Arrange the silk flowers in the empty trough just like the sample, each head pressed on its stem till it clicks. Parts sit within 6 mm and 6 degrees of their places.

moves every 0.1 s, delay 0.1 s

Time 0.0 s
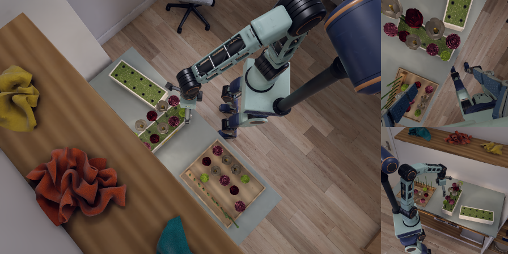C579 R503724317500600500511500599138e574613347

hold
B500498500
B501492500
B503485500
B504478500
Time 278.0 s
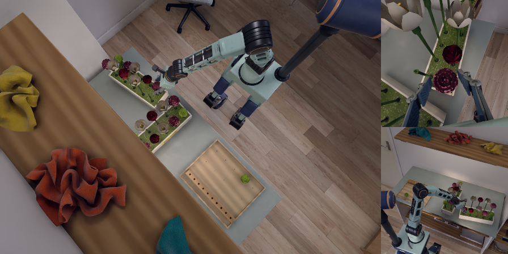C579 R457771360450586506512500599071e560654356

hold
R507493499
R514487498
R516483498
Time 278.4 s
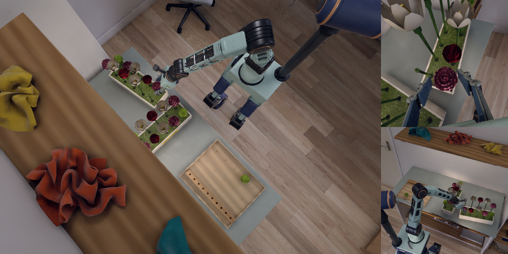C579 R459769360450586506512500599071e562654356

R512482498
R501475495e515495501
R491466491e511497499
R486460484501500500500e508498500
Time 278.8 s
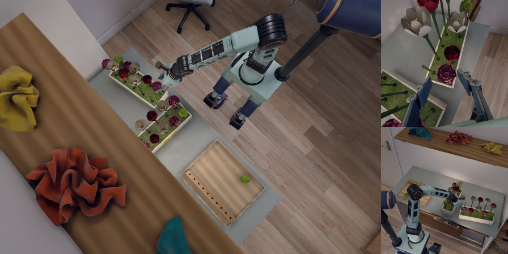C579 R462759358450586505512501599071e570651358

R485455480e506499500
R489456473
R492458468
R497463462
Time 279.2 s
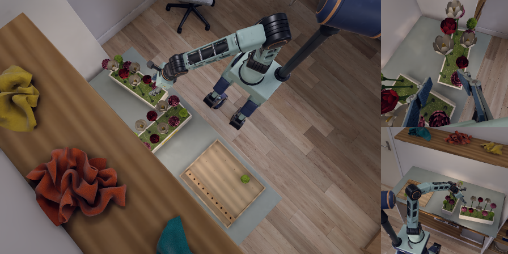C579 R457740348450586506512500599071e573650358

R503469457
R510477454
R515484452500499500497
R519492452500498500500
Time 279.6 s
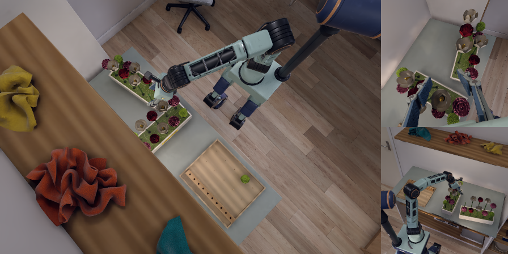C579 R459727329450586506512500599071e575651354

R523498452499497500500
R527504452499495500500
R529508454500492499500
R530512456500491499500
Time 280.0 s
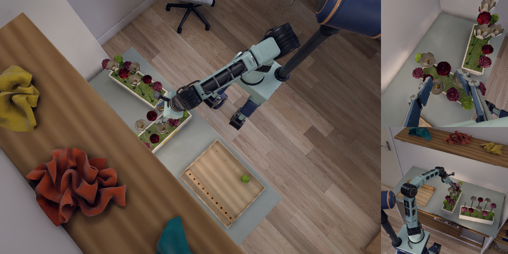C579 R470727308450586503506500600068e579651350

R531515458500491499500
R532518461500491499497
R534520463499490499500
R535520465499490499500e511502494
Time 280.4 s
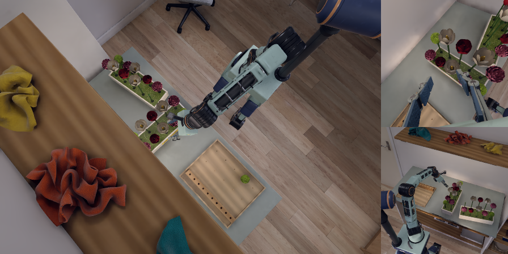C579 R483734290451587497492499600065e583652347

R536521466500490499500
R537523467500490498500
R538524469500490498500
R538524472500490499500
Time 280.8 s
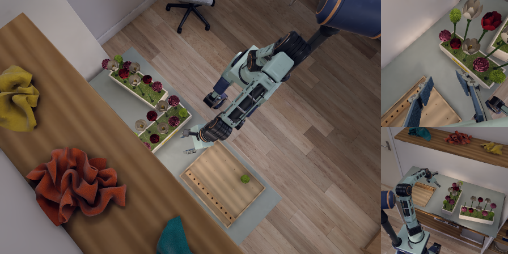C579 R499743275453588489477500597065e587653344

R540525472500489499497
R540524474500489499500
R542524475500489498500
R543524477500489498500
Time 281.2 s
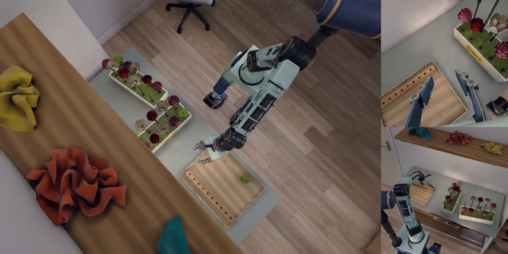C579 R514753264456588483464500593062e591654341

R543522479500490499500
R545522480500490499500
R545522481501489499500
R547522481501489499500
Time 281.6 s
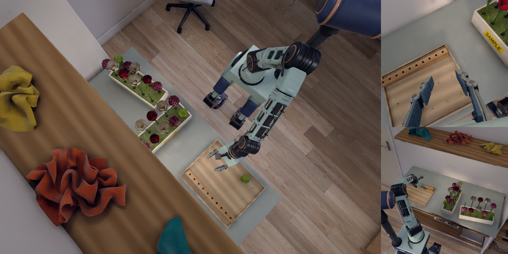C579 R536764253461589476448500585062e596656337

R548520483500490499500
R547519484500490499500
R548518485500490498500
R549518485501490498500
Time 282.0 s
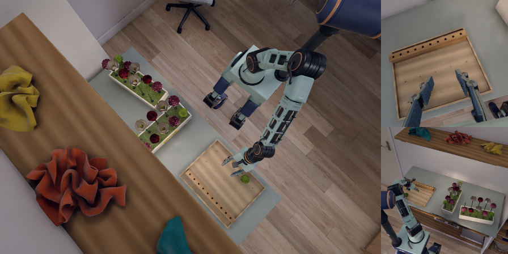C579 R556773246466590472435499576062e602659334

R549517486501490499500
R547516487500490499500
R542513488500490499500
R530510491500492499500
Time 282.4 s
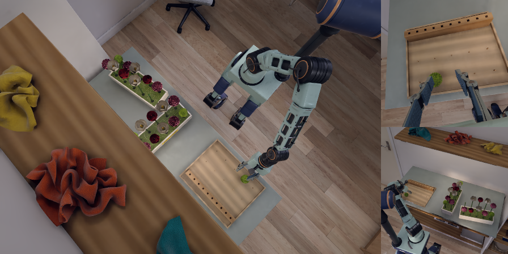C579 R577780239472590468425500566062e608662330

R520508494500495499500
R510505498
R504501499500499500500
hold
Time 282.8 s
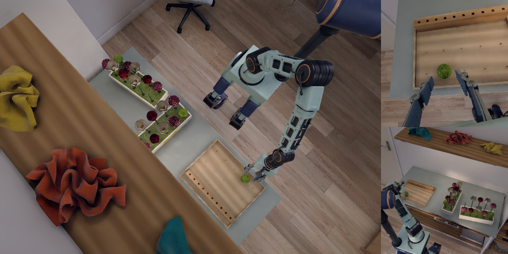C579 R584783237474591466421500561062e611664328

hold
R498507497
R497514494
R495520492
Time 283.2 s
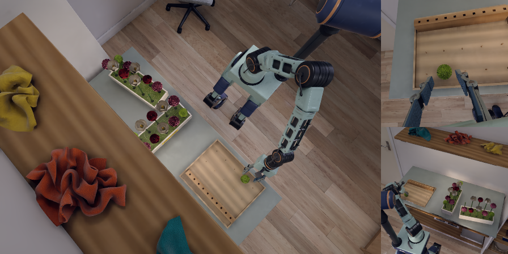C579 R584785236474591466420500560062e611665327

R493523492
R493523492
R495520492
R496515494
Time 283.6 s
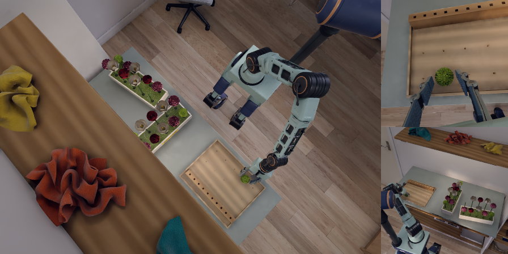C579 R582794233474591467420500560062e611671320

R497510497
R498505498
hold
hold
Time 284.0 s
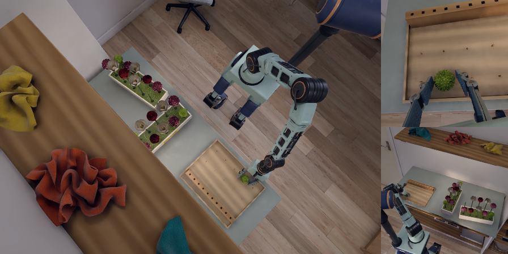C579 R580798231474591466420500560062e611674316

R500499500500500500477
hold
R500500500
hold
hold
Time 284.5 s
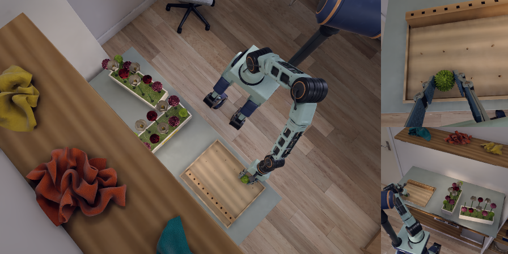C579 R580798231474591466420500560049e610674316

hold
hold
hold
hold
